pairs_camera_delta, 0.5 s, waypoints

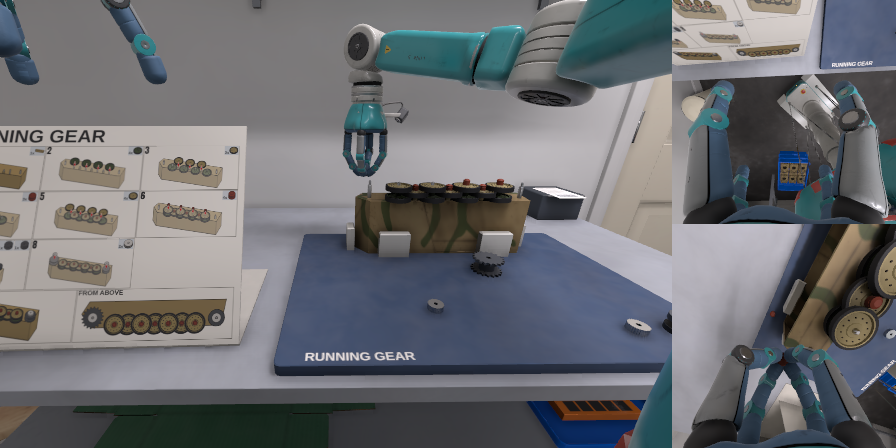R 58 -110 572, 0 93 36, -32 34 -89, 7, tips 0 -12 121, 10 0 123, 0 9 122, -10 0 123. L -193 -101 165, 0 93 36, 73 -24 64, 126, tips 0 73 123, 73 0 123, 0 -73 123, -73 0 123. Base. Head -43 21. Camera 1077, 0 -93 -36

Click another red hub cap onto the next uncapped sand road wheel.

R: position x=+101 y=+3 z=-46 rotation rx=-0.8 ry=+18.3 rz=+7.4 grip=-7 thumb thumb_x=+0 thumb_y=+6 thumb_z=-3 index index_x=-15 index_y=+0 index_z=-9 middle middle_x=+0 middle_y=-12 middle_z=-7 ring ring_x=+14 ring_y=+0 ring_z=-8 | L: position x=+0 y=+0 z=+0 rotation rx=+0.1 ry=+0.0 rz=+0.1 | base forward=+0 left=+0 turn_left=+0.0
